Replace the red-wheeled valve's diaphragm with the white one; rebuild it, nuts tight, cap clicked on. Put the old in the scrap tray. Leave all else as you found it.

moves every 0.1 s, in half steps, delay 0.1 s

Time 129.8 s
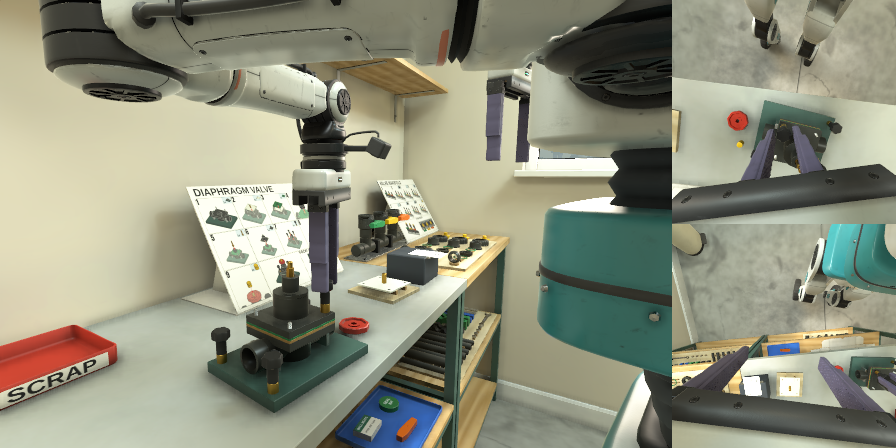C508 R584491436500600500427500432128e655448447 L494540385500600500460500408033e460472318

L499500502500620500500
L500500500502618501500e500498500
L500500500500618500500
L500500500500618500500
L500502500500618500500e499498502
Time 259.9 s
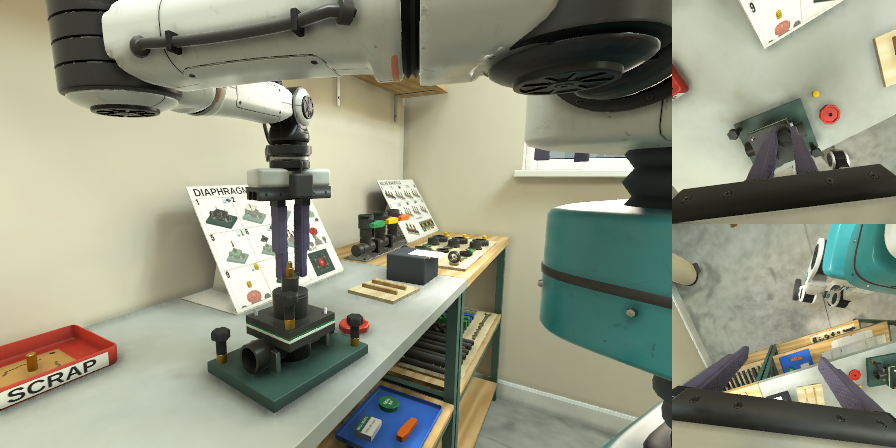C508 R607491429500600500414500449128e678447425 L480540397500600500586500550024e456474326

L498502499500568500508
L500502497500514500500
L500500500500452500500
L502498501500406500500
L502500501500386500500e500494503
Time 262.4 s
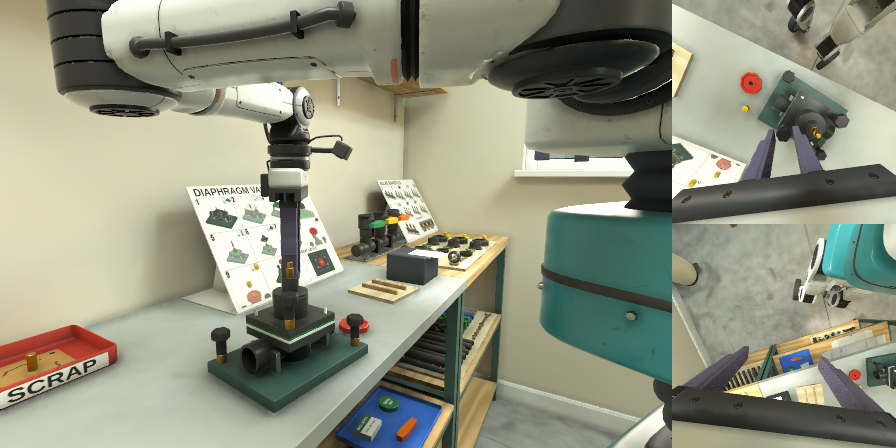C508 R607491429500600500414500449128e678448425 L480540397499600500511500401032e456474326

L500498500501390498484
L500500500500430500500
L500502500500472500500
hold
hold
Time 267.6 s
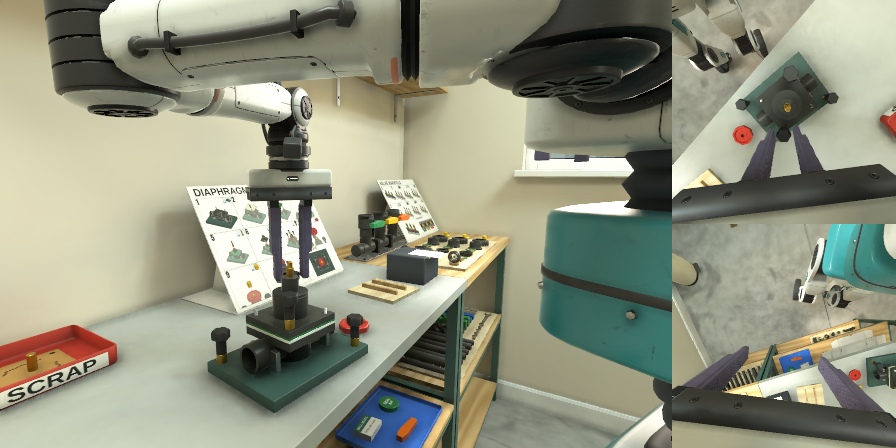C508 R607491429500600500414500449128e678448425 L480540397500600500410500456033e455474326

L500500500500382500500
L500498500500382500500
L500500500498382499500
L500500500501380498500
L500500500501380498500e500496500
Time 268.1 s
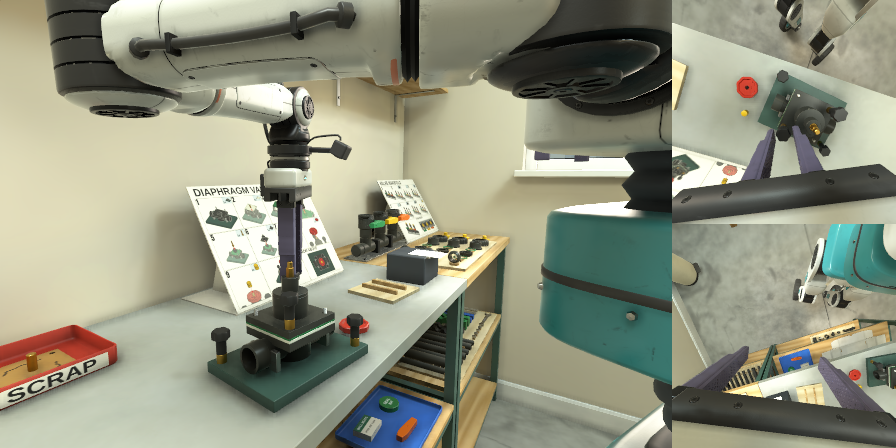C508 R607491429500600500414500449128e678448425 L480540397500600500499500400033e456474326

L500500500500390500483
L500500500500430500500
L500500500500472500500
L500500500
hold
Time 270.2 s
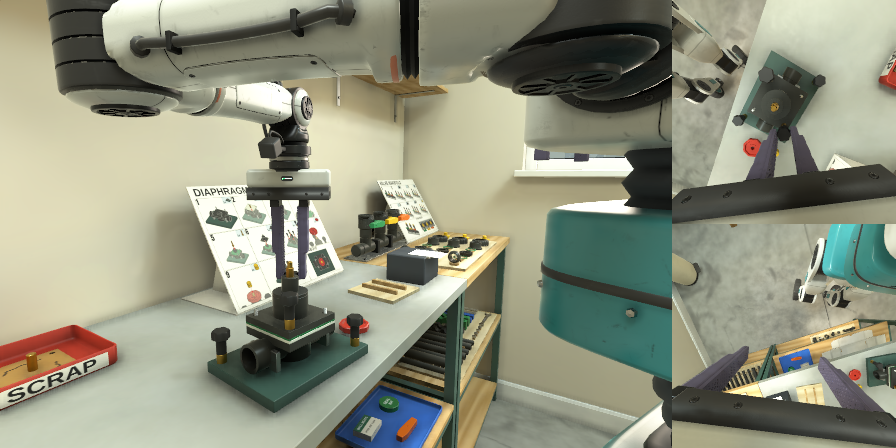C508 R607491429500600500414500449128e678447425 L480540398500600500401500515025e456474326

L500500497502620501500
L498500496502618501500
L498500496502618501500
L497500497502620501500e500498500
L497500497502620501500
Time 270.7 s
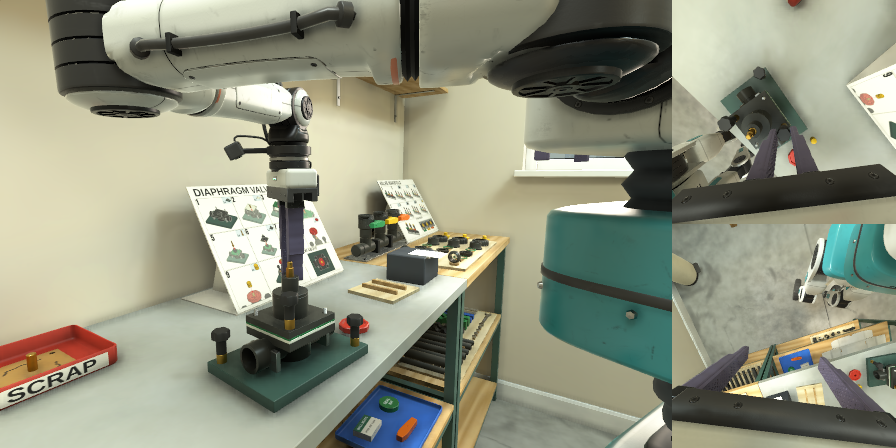C508 R607491429500600500414500449128e678448425 L480540397501600500471500596025e456474326

L497500497502620501500
L498500499502620501500e498494496
L498500499502618501500
L497500500502618501500
L497500500502620501500
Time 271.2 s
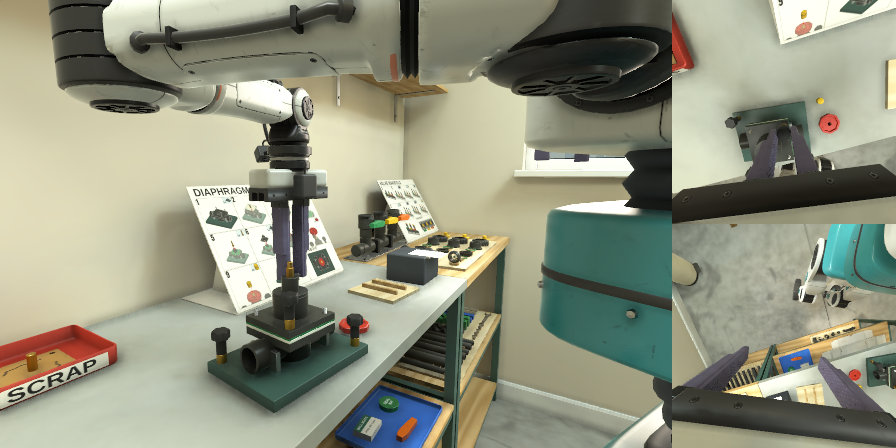C508 R607491429500600500414500449128e678447425 L480540397500600499573500568025e456473326

L497500500502612501510
L497500500502568501508
L500500500500514500500
L500500500500452500500e498492496
L500500500503406500500
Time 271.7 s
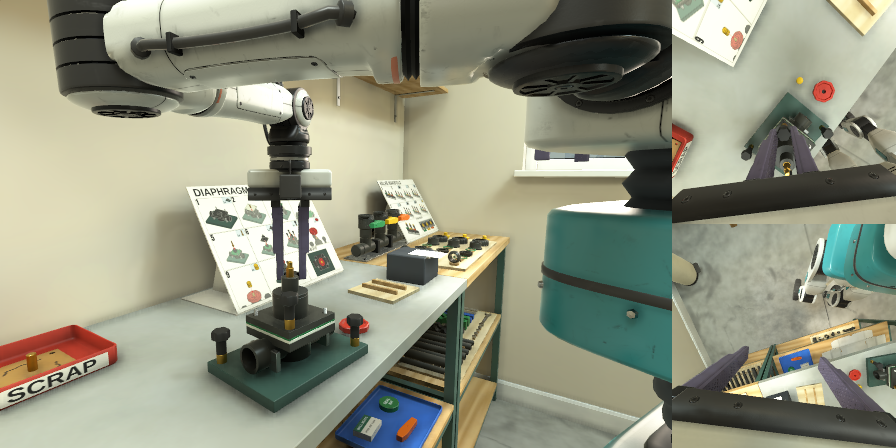C508 R607491429500600500414500449128e678447425 L480540397500600499598500518032e456474326

L500500500502386501500
L500500500500382500500
L500500500498380499500e500496503
L500500500500380500500
L500500500500382500500
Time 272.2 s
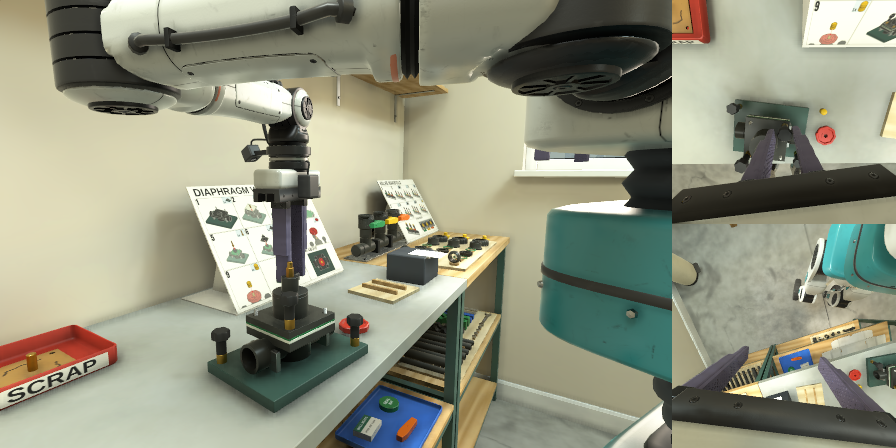C508 R607491429500600500414500449128e678447425 L479540397500600500531500595033e456473326

L500500500500382500500
L500500500500380500500e500500500
L502500501500380500500
L500500500501382498500
L500500500501382498500e500500500
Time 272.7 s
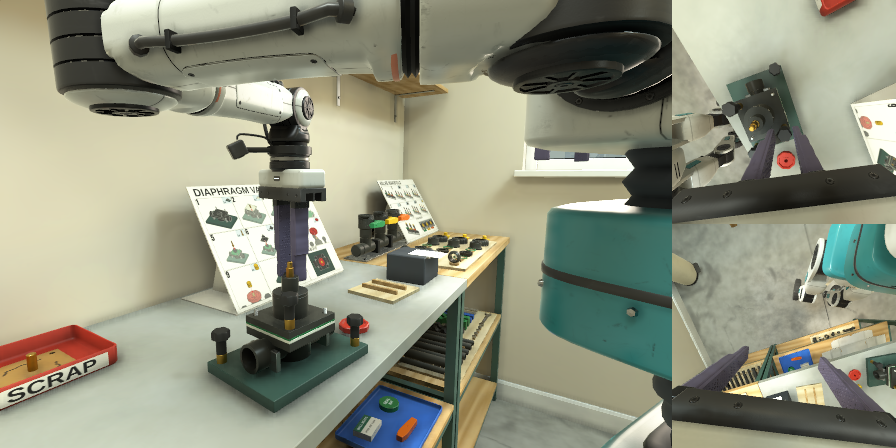C508 R607491429500600500414500449128e678447425 L480540397500600500428500570033e456474326

L500500500498382499500
L500500500498382499500
Re501500498 L500500500500380500500e500496500
L500500500500380500500
L500498500500382500500
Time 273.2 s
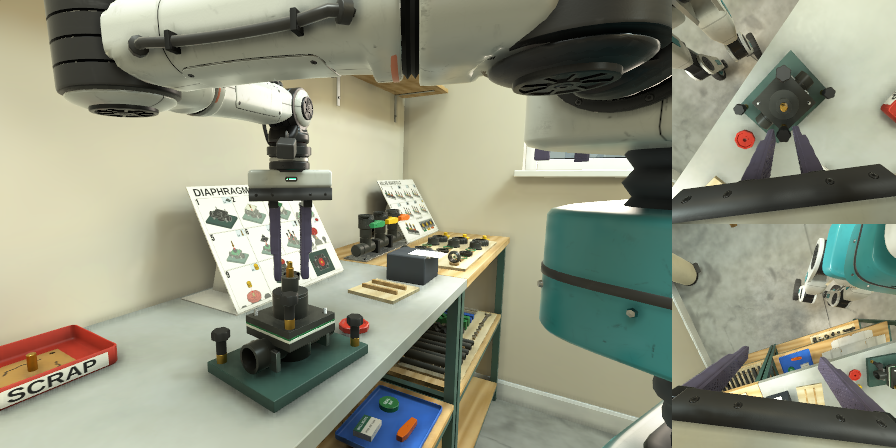C508 R607491429500600500414500449128e678447425 L480540397500600500406500466033e456474326

L500500500500382500500
L500500500501382498500e500500500
L500500500501382498500
L500500500500380500500
L500500500500380500500e500500500
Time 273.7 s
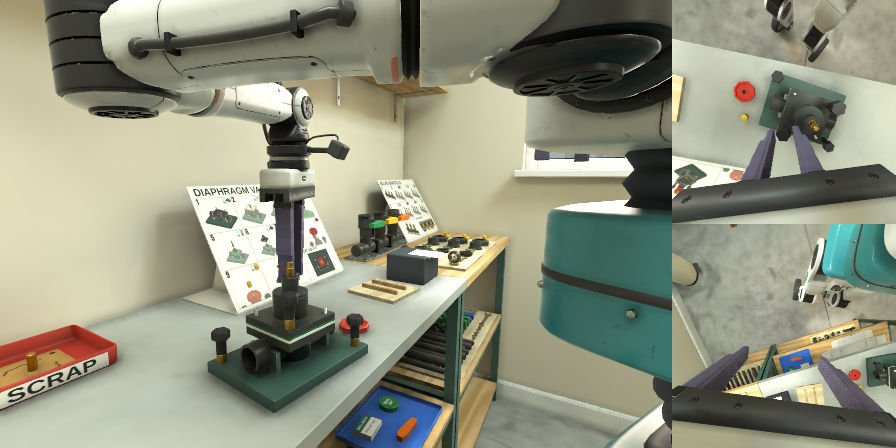C508 R607491429500600500414500449128e678447424 L479540397500600500488500401033e455474326

Re499506504 L500500500501382498500
L500500500501390498483
L500502500498430499500
L500500500500472500500
hold
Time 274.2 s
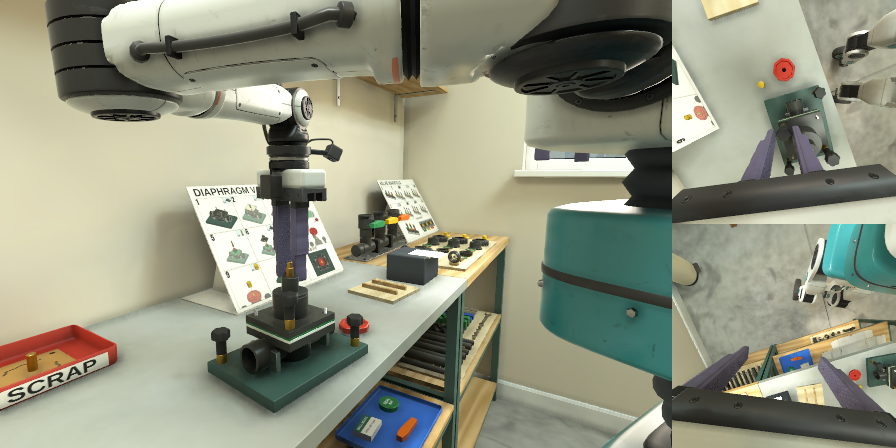C508 R607491429500600500414500449128e678448425 L479540397500600500569500427027e456475326

hold
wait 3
L500500500500550500500e500492503
L500500500500600500500
L501500498502618501500
L501500498502620501500
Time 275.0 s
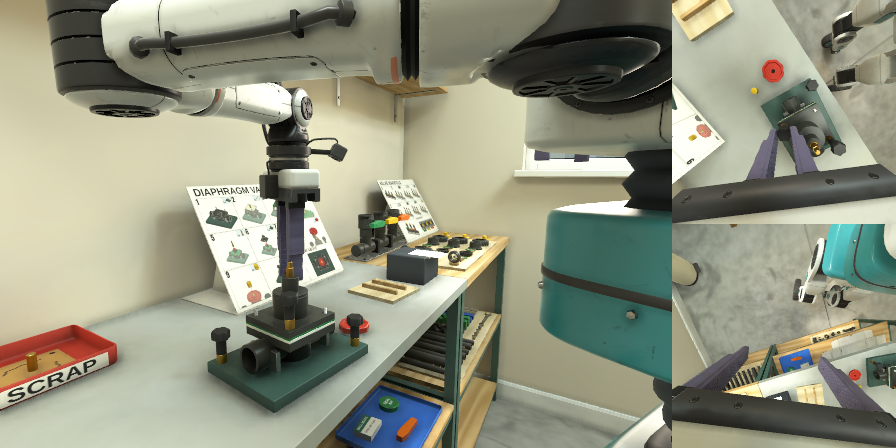C508 R607491429500600500414500449128e678448425 L479540397500600500539500408024e456474326

L501500498500620500500e500498500
L501500498500620500500
L501500498500620500500
L501500498500618500500e498494496
L500500497500618500500
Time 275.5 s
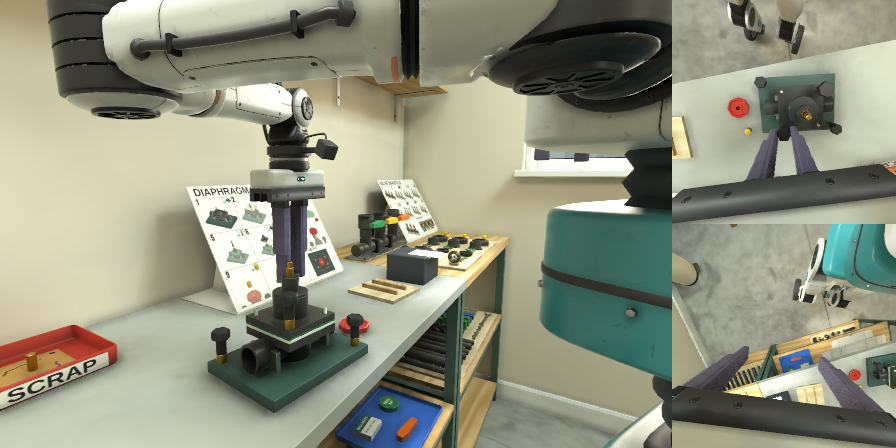C508 R607491429500600500414500449128e678448425 L479540398500600500434500425024e456474326

L500500497500620500500
L500500497500620500500
L500500497500620500500
L500500497500618500500e498494496
L500500497500618500500
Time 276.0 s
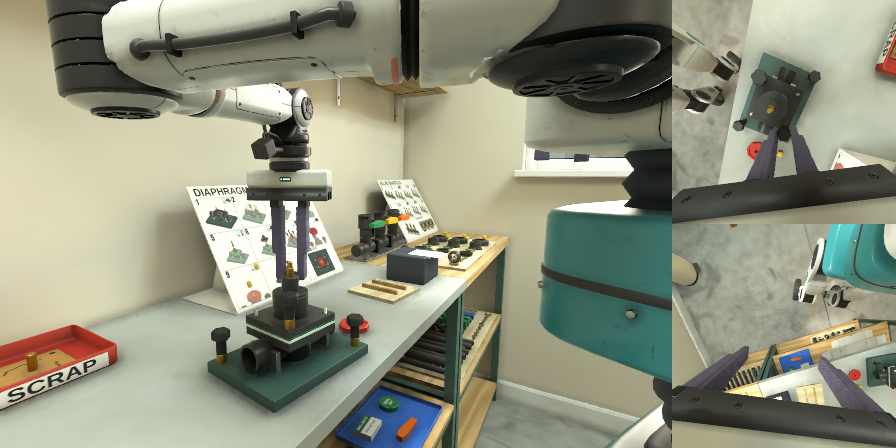C508 R607491429500600500414500449128e678448425 L480540398500600500404500527024e456474326

L498500496499620502500
L498500496500620503500
L497500497502620501500e500496500
L498500499500618500500
L498500499502618501500
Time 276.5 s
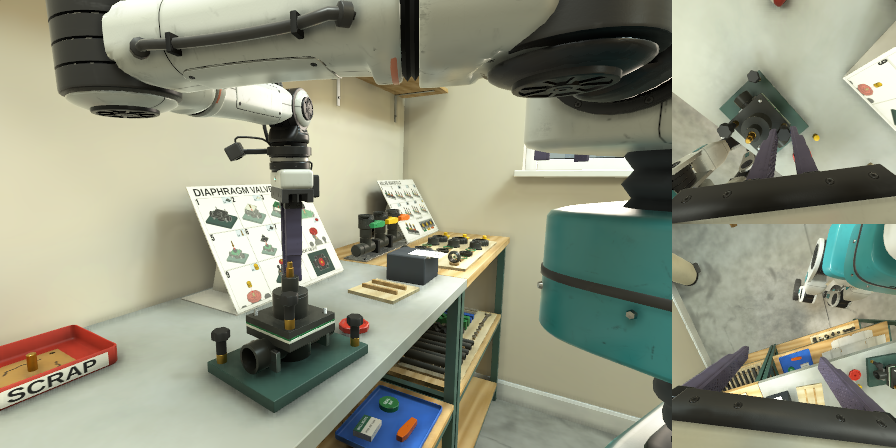C508 R607491429500600500414500449128e678448425 L480540397500600500482500598024e456474326

L498500499502620501500
L498500499502620501500e498494496
L498500499502620501500
L498500499500620500500
L498500499500610500510
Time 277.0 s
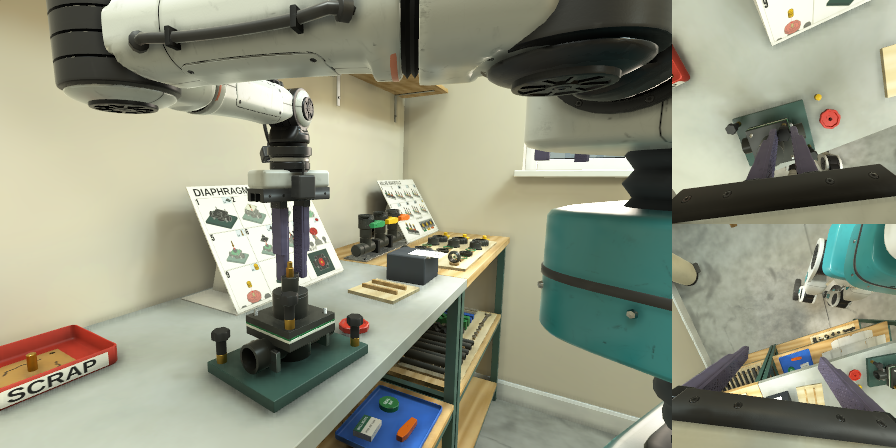C508 R607491429500600500414500449128e678448425 L480540397500600500581500559024e456473326

L498500499500568500508
L498500499500514500500
L500500500500452500500
L502498501500406500500e500494503
L502498501500386500500
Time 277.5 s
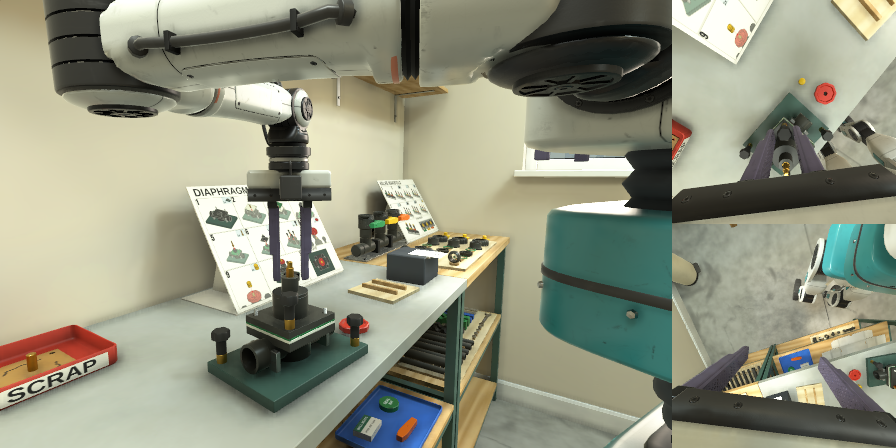C508 R607491429500600500414500449128e678448425 L479540397500600500596500526034e455474326

L499500502500382500500
L500502500500380500500
L500500500500380500500e500498500
L500498500500382500500
L500500500500382500500
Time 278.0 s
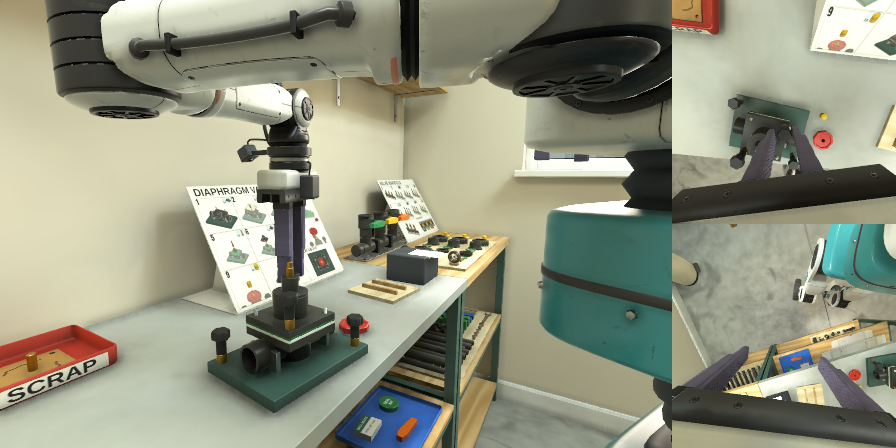C508 R607491429500600500414500449128e678448425 L480540397500600500521500598032e456474326

Re498500499 L500502500500382500500e500498500
L500500500501382498500
L500498500501380498500
L501500498498380499500
L500500500498382499500e500494503
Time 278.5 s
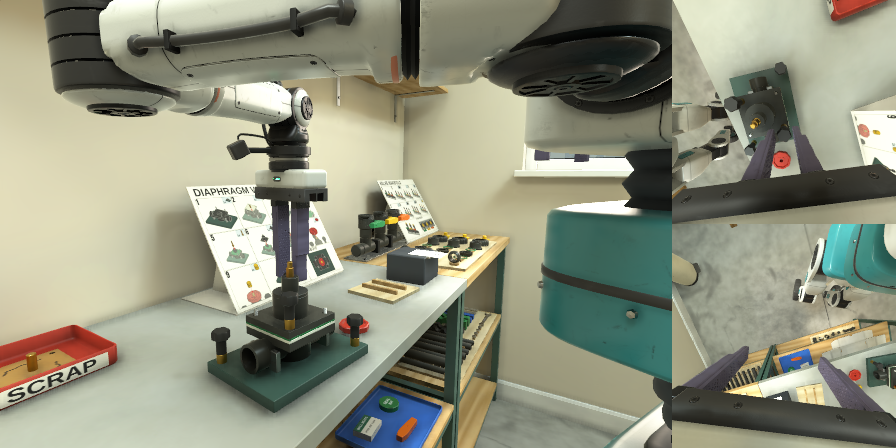C508 R607491429500600500414500449128e678448425 L479540397500600501421500562032e455474326

L500500500500382500500
L500498500500380500500
L500500500500380500500
L499502502500382500500
L500500500501382498500e500498500
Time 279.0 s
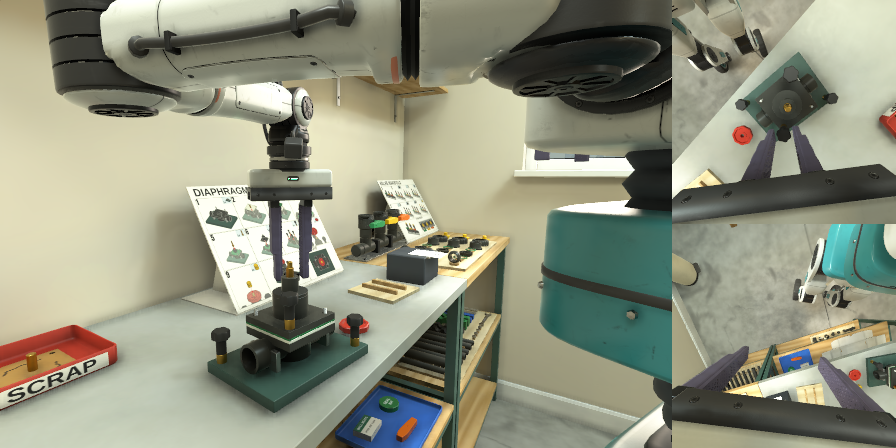C508 R607491429500600500414500449128e678448425 L479540397500600500410500456032e456474326

L500500500501382498500
L500500500500382500500
L500500500498380499500e500496503
L500500500501380498500
L500498500501382498500
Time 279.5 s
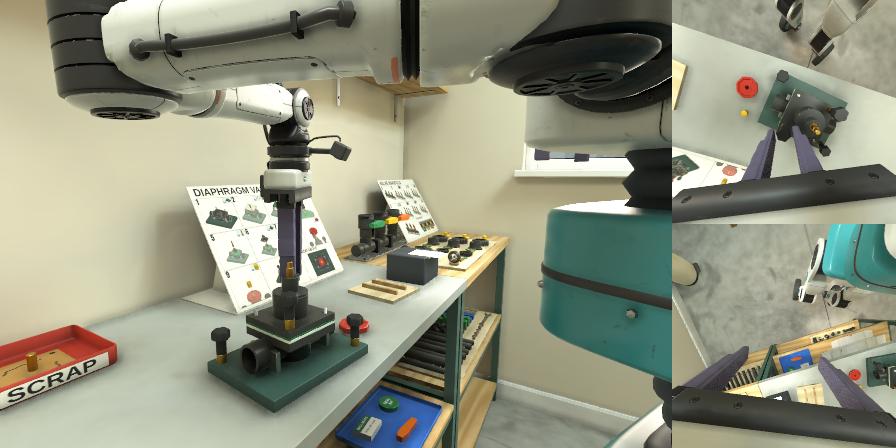C508 R607491429500600500414500449128e678448425 L479540397500600500500500400032e456474326

L501500498500390500484
L500500500500430500500
L502500501500474500500
L500500500500494500500
hold
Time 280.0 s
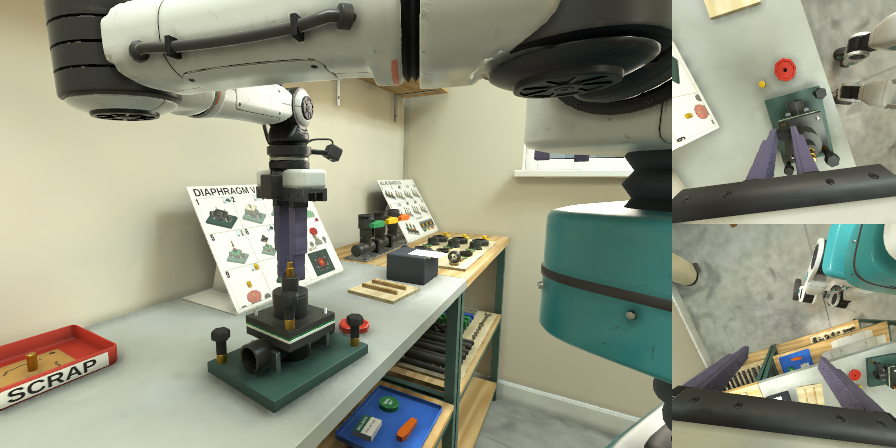C508 R607491429500600500414500449128e678448425 L479540397500600500569500427024e456475326

hold
L500500500500500500492
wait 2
L500500500500550500500
L500500500500600500500e500496500
L501500498500616500500
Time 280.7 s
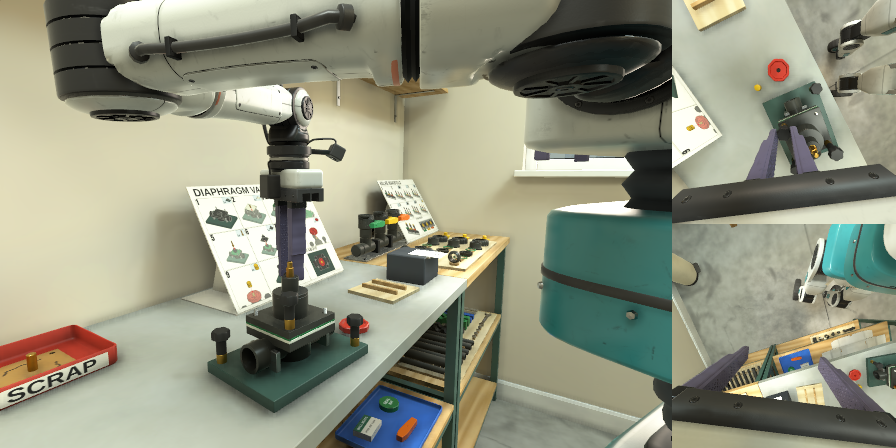C508 R607491429500600500414500449128e678448425 L479540397500600500549500413024e456475326

L501500498500616500500
L501500498500618500500e500498500
L501500498500620500500
L501500498500620500500
L501500498500618500500e500496503
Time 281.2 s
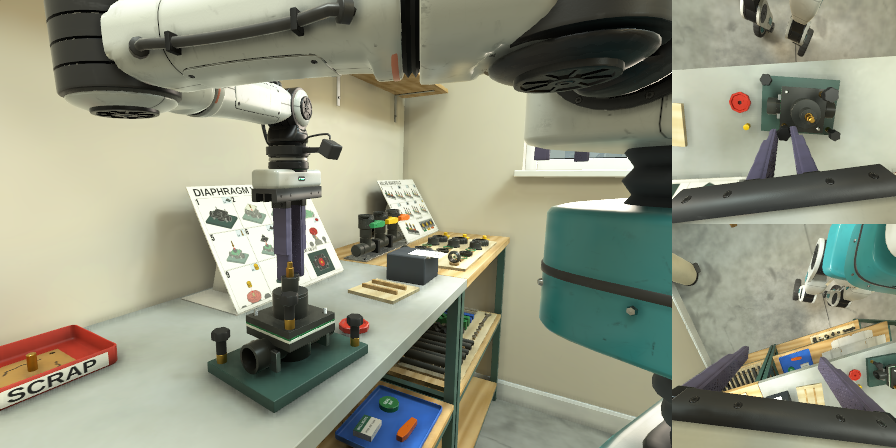C508 R607491429500600500414500449128e678447425 L479540398500600500444500417024e456474326

L501500498502618501500
L500500497502618501500
L500500497500618500500
L500500497499618502500e500498500
L500500497500618503500
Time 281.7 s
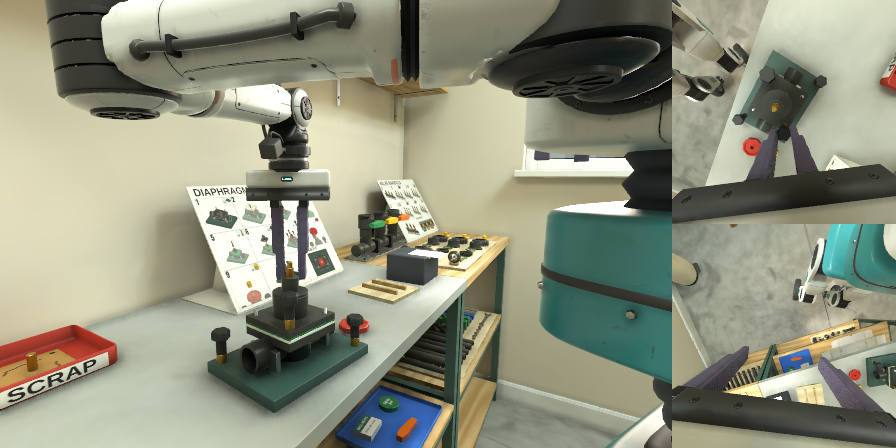C508 R607491429500600500414500449128e678448425 L480540398501600500401501513024e456474326

L500500497500618503500
L500500497500620503500e498496496
L498500496500620503500
L497500497500618503500
L497500497502616501500
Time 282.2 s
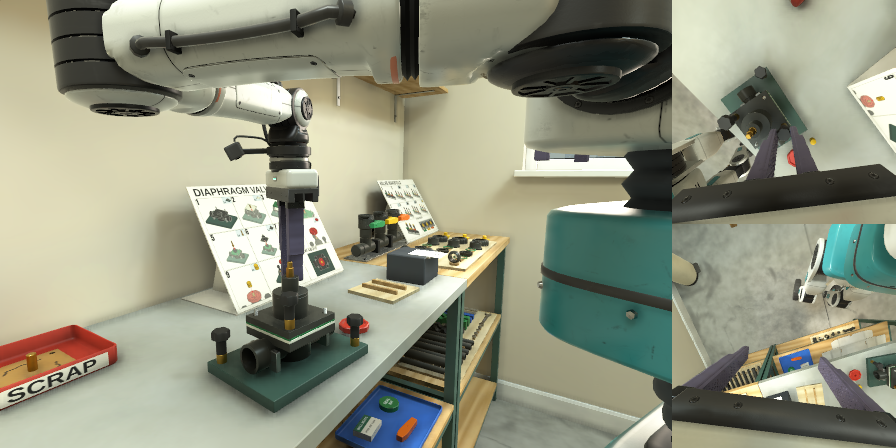C508 R607491429500600500414500449128e678448425 L480540397501600500468501595024e456474326

L498500499502602501500e498494496
L498500499502586501500
L498500499502568501500
L498500499500550500500
L498500499499528502500
